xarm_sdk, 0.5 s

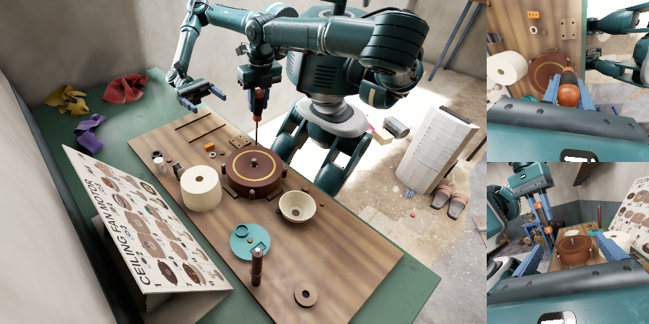R 382 -174 1010, 3 100 1, 100 -3 0, 100. L 316 -18 1046, 1 -1 -100, -95 31 -1, 29. Base. Camera 784 460 1485, -46 -54 -71, -75 66 -1
right.set_servo_cartesian([382.3, -174.0, 1009.6, -19.0, -89.4, -72.9])
right.set_gripper_position(771)
left.set_servo_cartesian([315.7, -18.1, 1046.5, -179.1, -0.3, -108.4])
left.set_gripper_position(223)
base.move(0.0, 0.0, 0.0)

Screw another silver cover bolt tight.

right.set_servo_cartesian([382.5, -173.8, 1009.6, -19.3, -89.4, -72.5])
left.set_servo_cartesian([315.3, -18.8, 1047.4, -180.1, -0.9, -46.9])
left.set_gripper_position(0)
base.move(0.0, -0.1, 0.0)
